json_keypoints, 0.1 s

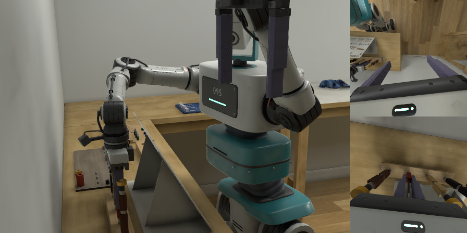R 479 23 104, 0 0 -100, -19 -98 0, 18. L 383 485 508, 0 0 -100, 0 100 0, 128. Base. Camera 770 1033 635, -41 -87 -27, -90 43 -2
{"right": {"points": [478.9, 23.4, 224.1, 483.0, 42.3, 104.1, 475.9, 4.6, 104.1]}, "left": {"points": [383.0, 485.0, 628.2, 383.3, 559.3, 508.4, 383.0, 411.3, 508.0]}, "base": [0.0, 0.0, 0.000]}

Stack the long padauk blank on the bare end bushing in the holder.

{"right": {"points": [479.2, 23.3, 223.9, 484.2, 47.6, 103.9, 475.0, -0.9, 103.9]}, "left": {"points": [383.0, 485.0, 628.2, 383.3, 559.3, 508.4, 383.0, 411.3, 508.1]}, "base": [-0.1, 0.0, 0.000]}
